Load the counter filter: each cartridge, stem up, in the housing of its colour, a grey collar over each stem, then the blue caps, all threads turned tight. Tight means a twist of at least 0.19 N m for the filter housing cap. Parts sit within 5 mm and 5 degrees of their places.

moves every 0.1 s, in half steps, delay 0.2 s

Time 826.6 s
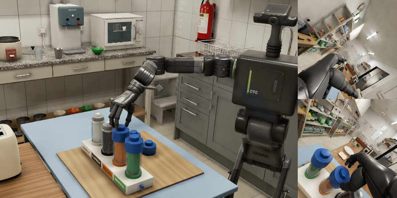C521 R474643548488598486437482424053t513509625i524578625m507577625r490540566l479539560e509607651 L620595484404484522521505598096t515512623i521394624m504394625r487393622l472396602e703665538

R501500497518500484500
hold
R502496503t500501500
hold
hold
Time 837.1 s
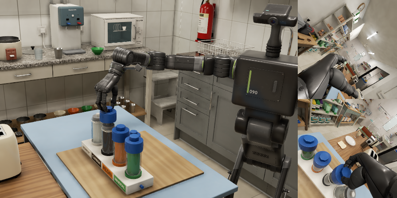C521 R460633568500600500438500422028t516524624i525567625m507568625r490542556l478542551e509604655 L620595485404484522522505598096t515512623i521394624m504394625r487393622l472396602e703665538

hold
R504506502
R507516503
R505526504
R504526502
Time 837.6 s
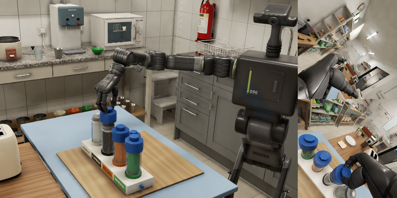C521 R460635568500600500438500422028t516524624i525567625m507568625r490542556l478542551e509604655 L620595484404484522521505598096t515512623i521394624m504394625r487393622l472396602e703665538

R503526501
R503520501
R503518501
R503512501498506501500
R503506501498532501500e499496498
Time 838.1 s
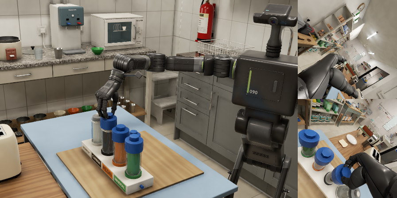C521 R460642568500600500438500422028t516524624i525567625m507568625r490542556l478542551e509606656 L620595484404484522521505598096t515512623i521394624m504394625r487393622l472396602e703665538

R503500501500562500500
R503498501502590499500
R501498502500604500500e497492446
R501498502500602500500
R501498502501588502500
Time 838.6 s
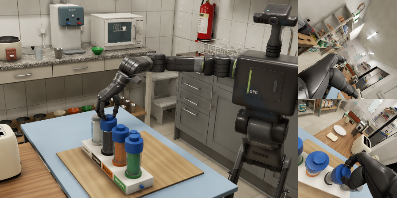C521 R460643568500600500406500466028t516524624i525567625m507568625r490542556l478542551e509605651 L620595484404484522521505598096t515512623i521394624m504394625r487393622l472396602e703665538

R501498502501554502500
R501498502500522500500
hold
hold
hold
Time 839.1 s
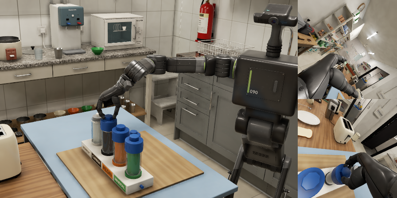C521 R460643568500600500400500507028t516524624i525567625m507568625r489542556l478542551e509605642 L620595484404484522522505598096t515512623i521394624m504394625r487393622l472396602e703665538

Rt502519495i498490498m499490497
R501496502t499500500i500499500m500499500
Rt500499500i500501500m500501500
R503496501499500503500t500499500i500502500m500502500
R506494501500500514500t500499500i500502500m500502500
R508492502502500527500t500499500i500503500m500503500
R510490501503500536500t500493500i500508500m500508500r500500503l501498503
R512492500503500538500i499507500m500506500r500499503l500499503e499500510
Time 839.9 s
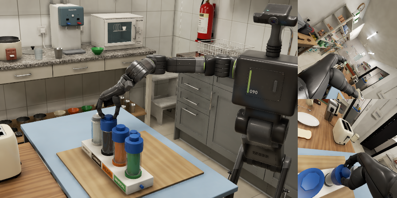C521 R460642568491600500401491506035t515520625i525570625m507571626r489542556l478542551e509605643 L620595484404484522522505598096t515512623i521394624m504394625r487393622l472396602e703665538

R512492500503500538500t500496500r500498507l501498506
R510494501503500536500l500499503
R507500500501500525500
R503506498500498512500t500501500i499500500r500500502l500500502
R495510484500492504500r500500502
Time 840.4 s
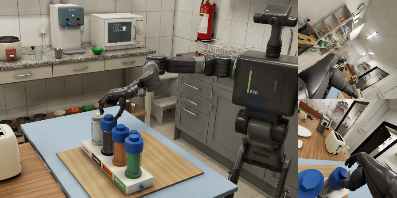C521 R461640568462593502408462506047t515515624i524577625m507577626r490540563l478540556e509606645 L620595484404484522522505598096t515512623i521394624m504394625r487393622l472396602e703665537

R484510470501484502500t501501500
R471510464502478499500r500500502l501500501
R462510469502478499500l501500501
R457508484500478500500
R456508497500476500500
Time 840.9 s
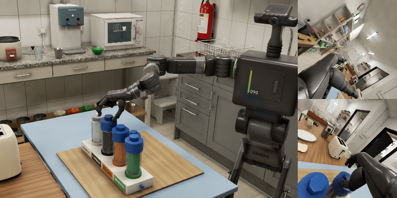C521 R457640561461592497408461494044t515518624i523577625m507577626r490540566l478540558e509606643 L621595484404484522521505598096t515512623i521394624m504394625r487393622l472396602e703665538

R456506513500476500500l500499501
R463506523501478502500t499497501
R473506536501478502500t498496501
R484508546500478500500
R498508550500476500500t492494500
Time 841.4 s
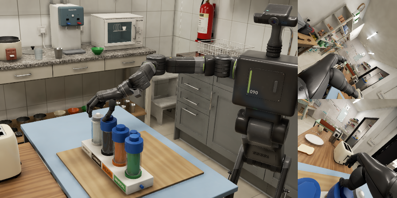C521 R449641562462592490411461476042t522520625i523577625m507577626r490540566l478539560e509607651 L620595484404484522521505598096t515512623i521394624m504394625r487393622l472396602e703665538

R513508551502476499500t489490500
R530508540502476499500t490485500
R542504526500476500500t494485500
R547504508500476500500t497485500
R546506495500476500500t499486501
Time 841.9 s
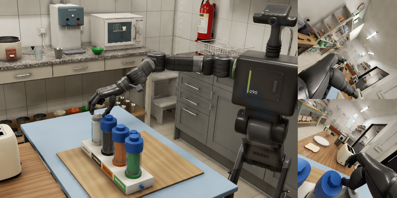C521 R452641572465592483417461460041t511521623i523577625m507577626r490540566l478539560e511607667 L620595485404484522522506597096t515512623i521394624m504394625r487393622l472396602e703665538

R542508481502476499500t501487501
R539508471502476499500t503489501e500494504
R530510460502476499500t504489501
R516510454500476500500t505490501
R501510452500478500500t506491501
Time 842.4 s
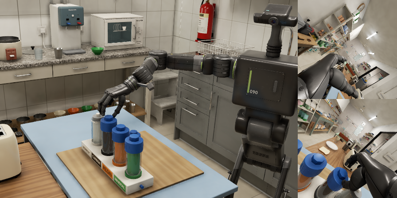C521 R462641567468592476427460444047t510515624i523577625m507577626r490540566l478539560e512606670 L620595485404484522522505598096t515512623i521394624m504394625r487393622l472396602e703665537

R489512455500478500500t507492501
R476514461499476498500t507494501
R466514472499476498500t506495500
R460516485500478500500t505496500
R458516498500478500500t503497500
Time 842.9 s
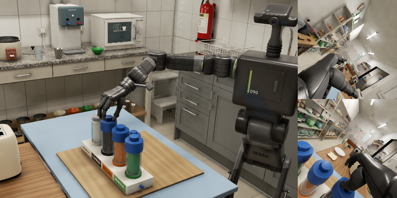C521 R459640557474592471439461431049t516512625i523577625m507577626r490540566l478539560e510606663 L621595485404484522521505598096t515512623i521394624m504394625r487393622l472396602e703665537

R459514514500478500500t500497500
R460514527499478503500t496498500
R467512542499478503500t494497500
R477512554499478503500t490493501
R496510561501478502500t488487501
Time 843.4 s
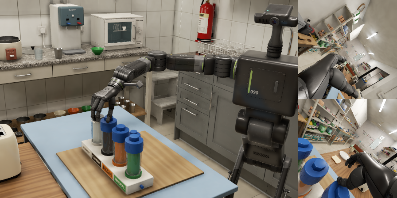C521 R453641558481592466453461421039t528523623i523577625m507577626r490540566l478539560e510606662 L621595484404484522521505598096t515512623i521394624m504394625r487393622l472396602e704665538

R515510559501476502500t486481502
R535508542500474500500t490478501
R544502525498476501500t492482500
R547504508500476500500
R546506498502478499500t497485500
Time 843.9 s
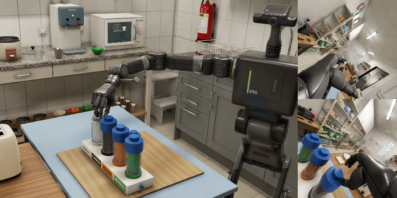C521 R456642569486592463469461414043t511518624i523577625m507577626r490540566l478539560e512607672 L620595485404484522522506597096t515512623i521394624m504394625r487393622l472396602e703665538

R530506491514484496500t501486500
R512506493526492493500t504488500
R499506494536498490500t507489501e486484447
R491500494536502490500t505505501
R491500494539502490500t504511501
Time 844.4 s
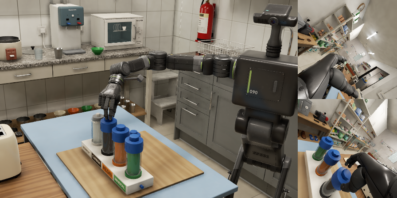C521 R462643568494597476478475406058t511504624i523577625m507577626r490540566l478539560e511606667 L620595485404484522522505598096t515512623i521394624m504394625r487393622l472396602e703665537

R494504494537500491500t502511500
R497500495525500494500
R499498498
Rt501502500
hold
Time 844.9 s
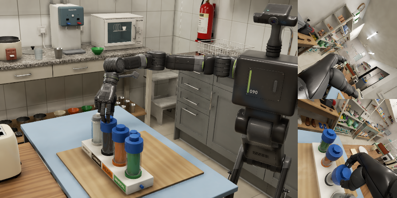C521 R460644568500600500476500403047t515515625i523577625m507577626r490540566l478539560e509603654 L620595484404484522521505598096t515512623i521394624m504394625r487393622l472396602e703665538

hold
Rt500504500i500495500m500494500
R500498500t500505500
Rt500505500i500495500
Rt500505500i500495500m500494500
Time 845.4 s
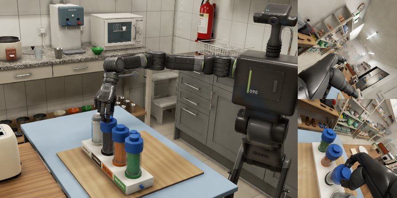C521 R460644568500600500476500403039t515519625i523573625m507573626r490540566l478539560e509603654 L620595484404484522521505598096t515512623i521394624m504394625r487393622l472396602e703665538

R503496501501502502500t500505500i500495500m500494500
Rt500500499i500495500m500494500
R503496501500502500500t500502499i500499500m500498499
R503498501500502500500t501517496i499493498m499493497r500501499l501501499
R504498502500510500500t503532491i499487496m499487494r500500497l501500497
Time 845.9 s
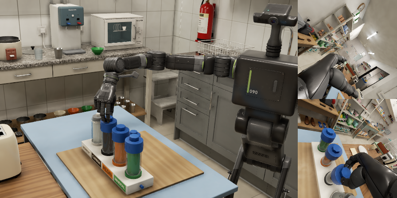C521 R460644568500600500475500403033t515520624i524569626m507568626r490540566l478539560e509603654 L620595484404484522521505598096t515512623i521394624m504394625r487393622l472396602e703665538

R504496502500520500500t504540485i498482494m499482492
R501496502500528500500r500500497l501500497
R500496500500530500500i497481494m499480492r500500497l501501497
R500496500498532501500t506538485
R501496502498534501500t507538485i497482494r500500497l500500498
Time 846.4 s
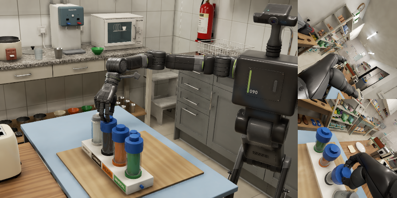C521 R460644568500600500460500409028t513524624i524567625m507568625r490540562l479539556e509602656 L620595485404484522521505598096t515512623i521394624m504394625r487393622l472396602e703665538

R499496503500534500500t509538484r500501497l500500498e501488509
R498496501500532500500
R498496501500532500500
R498496501501532502500t511538485m498479491r500501498l500501498
R498496501501526502500
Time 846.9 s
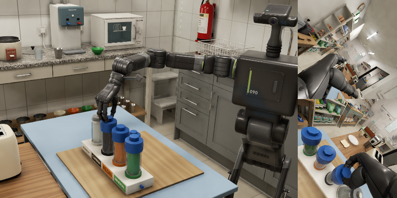C521 R460644568500600500437500423028t511524624i524567625m507568626r490541559l479540553e510600657 L620595484404484522521505598096t515512623i521394624m504394625r487393622l472396602e703665537

R499496503500518500500
R501498502500498500500t513538484r500501499l500501499
hold
hold
hold
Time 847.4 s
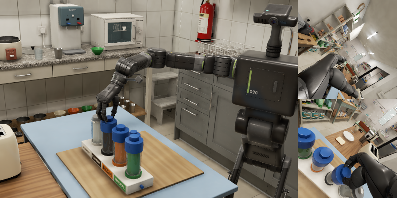C521 R460644568500600500431500428028t512524624i525567625m506568626r490542556l478541551e510600657 L620595484404484522522505598096t515512623i521394624m504394625r487393622l472396602e703665537

hold
R502496499t511531489i497485495m500484493r500501499
Rt504513498i499494499m500493498r500501500
Rt500499500i500501500m500501500r500499500
Rt500499500r500499500
R503496501t501499500i500502500m500502500
R503494501t501499500i500503500m500502500
R503480501t501496500i500505500m500505500r500500501l500500501
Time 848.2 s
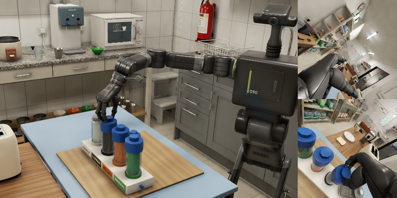C521 R460644568500600500431500428033t511521624i525568625m506569626r490542556l478542551e510600657 L620595484404484522522505598096t515512623i521394624m504394625r487393622l472396602e703665537

R505462504500502500500t503491500i499510500m500509500r500499502l500499503
R513440520500506500500t503491500i499511500m500510500r500499506l501497504
R523434540500514500500t502494500i499507500r500499504l501498505
R537464567500524500500t501498500m500503499l500499503
R547508584500530500500t501500500r500500502l500500502
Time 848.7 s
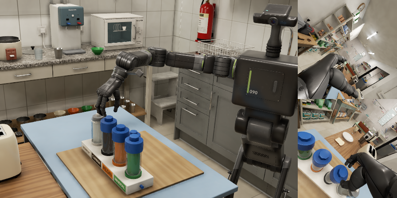C521 R462635571500600500428500431053t514512624i524580625m506580626r491540561l479539555e510598660 L620595484404484522522505598096t515512623i521394624m504394625r487393622l472396602e703665537

R550544592500532500500l500500502
R550556592502532499500r500500502
R549558587502532499500t500501500r500500502l501500502
R548558585502532499500
R548558585500530500500r500500502l500500502
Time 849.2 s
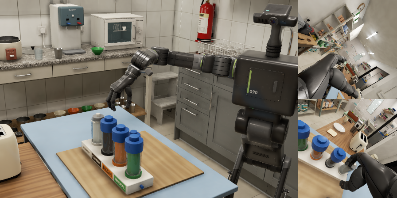C521 R473643593500600500412500453053t515512624i524580625m506581625r491540563l478539558e515603681 L620595485404484522522505597096t515512623i521394624m504394625r487393622l472396602e703665538

R546564582499530498500r500500502l500500501
R542572571501526497500
R533582557502522499500e526512538 Le500500500
R523588540502514499500
R515588524500510500500
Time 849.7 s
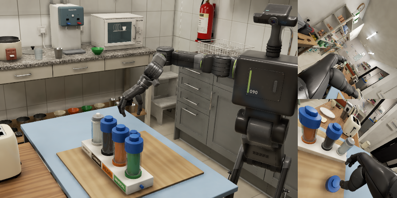C521 R483660612500600500403500475053t515513624i524580625m506581625r491540566l479539559e524606696 L620595485404484522522506597096t515512623i521394624m504394625r487393622l472396602e703665537

R507572512
R504554502
R502526499
R502510499
hold
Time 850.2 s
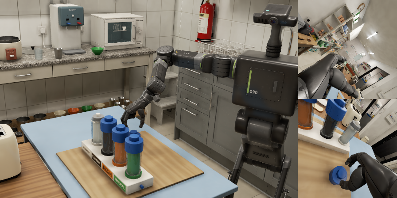C521 R485677615500600500402500479053t515513624i524580625m506581625r491540566l479539559e524607696 L620595485404484522521505598096t515512623i521394624m504394625r487393622l472396602e703665537

hold
R501512497t500505500i500495500m500495500
R500526496
R501530497t500505500i500495500
R499520498500498500500t500504500i500495500m501496500
Rt500504500i500495500m501496500
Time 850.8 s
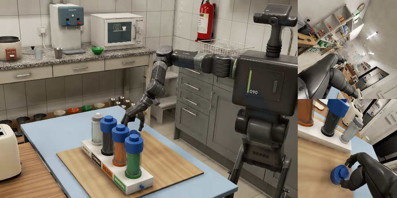C521 R485681615500600500402500479044t515517625i524576625m506576625r491540566l479539559e523607694 L620595485404484522521505598096t515512623i521394624m504394625r487393622l472396602e703665537

R502500499t500504500i500495500m500496500
Rt500504500i500495500m500495500
R502498499t500505500i500495500m500496500
Rt500505500i500495500m500496500
Rt500500499i500500499m500498500
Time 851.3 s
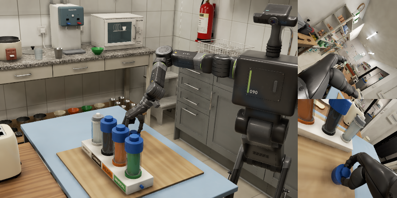C521 R485682615500600500402500479032t515522625i524569626m507570625r491540566l479539559e523607694 L620595485404484522521505598096t515512623i521394624m504394625r487393622l472396602e703665538

Rt501514496i499493498m500494498r499500499l500500499
Rt502529491i498486496m499488496r499500497l500500497
Rt504539485i497481494m499483493l501500497
R502496499t504537486i497481494r500500497l501501497
R502480499i497480494m500482493r500500497l501501498
R502460499l501501498
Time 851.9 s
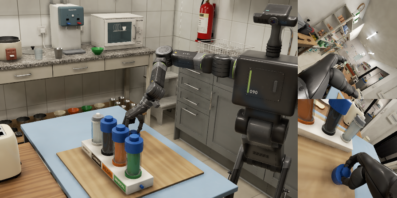C521 R485682615500600500402500479028t515525624i523568625m506569625r490540563l479539556e523607694 L620595485404484522521505598096t515512623i521394624m504394625r487393622l472396602e703665537

R498430497r500500497l500500498
R495408496500498500500
R485392488500494500500r500501497l500500498
R473390479500490500500
R457398468500484500500
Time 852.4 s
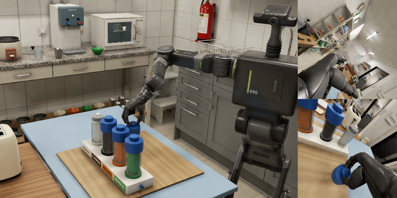C521 R483665614500600500403500477028t515524624i523567626m507568625r490540559l479540554e525606697 L620595485404484522522506598096t515512623i521394624m504394625r487393622l472396602e703665537

R444406459500478500500r500501498l500501498
R434416454500474500500
R429424450500472500500
R426426449501472502500r500501499l500501499
R425426448501470502500
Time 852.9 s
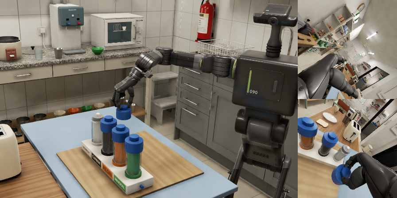C521 R469643605501600500409501460028t515524624i523567626m507568625r490542556l478541551e519605688 L620595485404484522521505598096t515512623i521394624m504394625r487393622l472396602e703665537

R428428448501470502500e470472429 Le500500500
R428432448498472501500
R431458453499474503500
R440496460501476502500
R462526477501484502500
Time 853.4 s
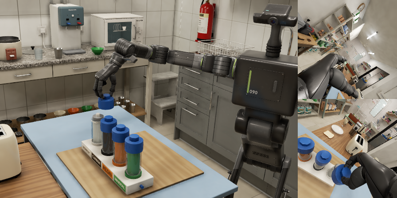C521 R451627592501600500421500438028t515524624i523567626m507568625r490542556l478542550e512598670 L620595485404484522521505598096t515512623i521394624m504394625r487393622l472396602e703665537

R485536491
R498526501
hold
hold
R504496500
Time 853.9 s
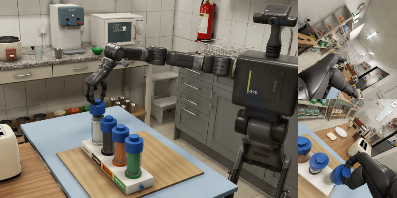C521 R445633588500600500426500433028t515524624i523567626m507568625r490542556l478542550e511599665 L620595485404484522522505598096t515512623i521394624m504394625r487393622l472396602e703665537

hold
hold
R504508500
R506516499
R506524499
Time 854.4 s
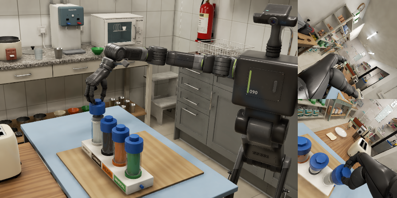C521 R446634588500600500426500433028t515524624i523567626m507568625r490542556l478542550e511599665 L620595485404484522521505598096t515512623i521394624m504394625r487393622l472396602e703665537

R504526500
R503526501
R502520499
R503516501
R503512501498506501500
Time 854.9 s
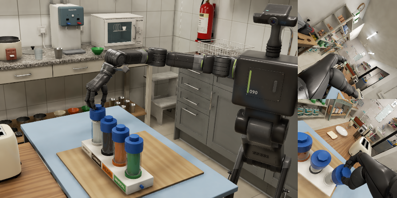C521 R446641588500600500426500433028t515524624i523567626m507568625r490542556l478542550e511601666 L620595485404484522521505598096t515512623i521394624m504394625r487393622l472396602e703665537

R503508501500532500500
R502502499500562500500
R499500498500590500500e494486468 Le500500500
R499500498500604500500
R499500498501602502500
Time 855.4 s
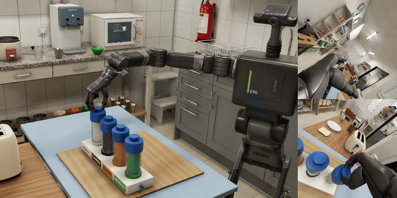C521 R446642588500600500407500464028t514524624i523567626m507568625r490542556l478542550e511601664 L620595485404484522521505598096t515512623i521394624m504394625r487393622l472396602e703665537

R500500500503588501500
R500500500502556499500
hold
hold
Rt507537485m499483492
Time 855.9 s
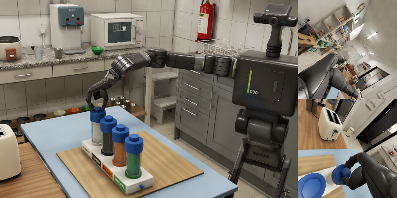C521 R446642588500600500402500522028t513524624i523566625m507568625r490542556l478542550e509599652 L620595484404484522521505598096t515512623i521394624m504394625r487393622l472396602e703665538

hold
Rt503520495i499491498m499491497
R500498500t499500500i500499500m501500500
Rt499499500i500501500m501501500
Rt499499500i500502500m501502500
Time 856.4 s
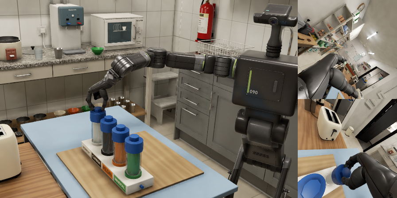C521 R446642588500600500402500522030t514523624i524567626m506568625r490542556l478542550e509599652 L620595485404484522521505598096t515512623i521394624m504394625r487393622l472396602e703665538

R504496500503500508500t500499500i500502500m500502500
R506494499505500520500t500499499i500503500m500503500
R509492499507500531500t501494499i500508500m500508500r500500503l501499503
R512490500509500537500t502493499r500499503l500499503e501500516
R512490500508500540500t501496500m500505500r500498507l501498506e498500513
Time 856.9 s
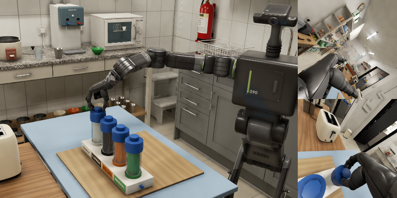C521 R446642588489599503403489522038t513519624i524571626m507573625r490542556l478542551e509599653 L620595484404484522521505598096t515512623i521394624m504394625r487393622l472396602e703665537

R511490498507500538500t501500501i500502500r500500504l500499503e500500507
R509496499507500531500r500499503
R506504501r500500502l501499503
R497508492501498506500t501502500
R485510479501496502500t501502500r500500502
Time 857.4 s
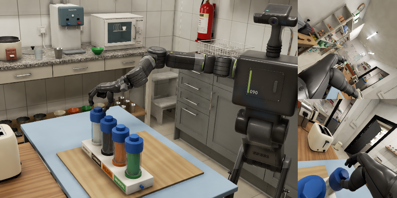C521 R447640588463592508410462520047t514515624i524577626m507578625r490541562l478540556e509600655 L620595484404484522521505598096t515512623i521394624m504394625r487393622l472396602e703665537

R472510470501492502500t502502500r500500502l500500502
R461510475502492499500
R456510485500490500500r500500502
R453508501500490500500
R457506515501490502500
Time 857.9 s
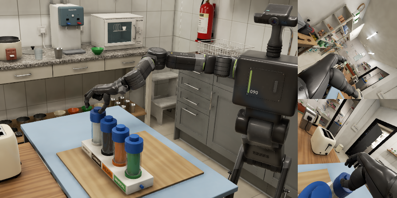C521 R441641582462592506409461515043t515519624i524577626m507578625r490541565l479539560e509600650 L620595484404484522521505598096t515512623i521394624m504394625r487393622l472396602e703665538

R462506526501492502500t500497501
R473506536501492502500t500496501
R484506543500490500500
R498508546502490499500t497495500
R510508550502490499500t493494500
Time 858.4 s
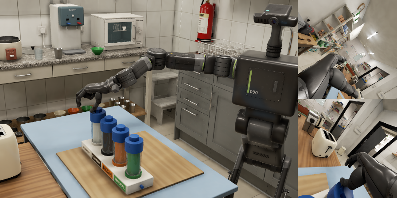C521 R433641587461592503408461508042t521520625i524577626m507578625r490541566l479539560e509601656 L620595484404484522521505598096t515512623i521394624m504394625r487393622l472396602e703665538

R526506545502490499500t490490500
R540506534500490500500t489485501
R547504515500490500500t492483500
R548504498503490501500t495484500
R542504484502490499500t498485500
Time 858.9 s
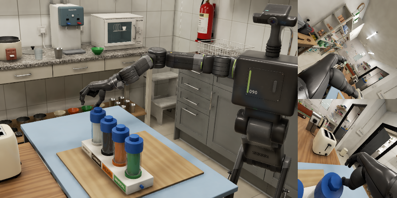C521 R439641596461592500408461501041t512521624i524577626m507578625r490541566l479539560e511603669 L620595485404484522522506597096t515512623i521394624m504394625r487393622l472396602e703665538

R537506472502490499500t500487501
R527508464502490499500t502488501e495494489
R517508459502490499500t504489501e492490476
R503510456499490498500t505489501
R489510455499490498500t506490501
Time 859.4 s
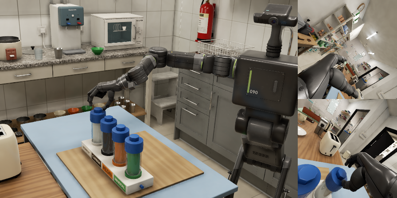C521 R446641589460592497408460493047t510515624i524577626m507578625r490541566l479539560e511602668 L620595485404484522522506598096t515512623i521394624m504394625r487393622l472396602e703665538

R477510463500490500500t507491501
R467512469502490499500t507492501
R461512482500490500500t507493501
R457512496500490500500t507494500
R457514510501492502500t507495500
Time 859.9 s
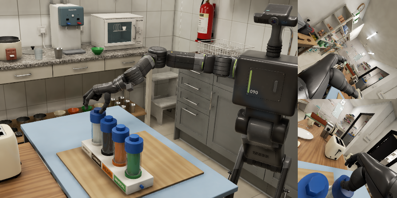C521 R441641581462592494409461485049t513513625i524577626m507578625r490541566l479539560e510601662 L621595485404484522521505598096t515512623i521394624m504394625r487393622l472396602e703665538

R461514524501492502500t504497500
R470514535501492502500t502499500
R480514543500492500500t498499501
R493514549501492502500t495499501
R506512555501490502500t489497501
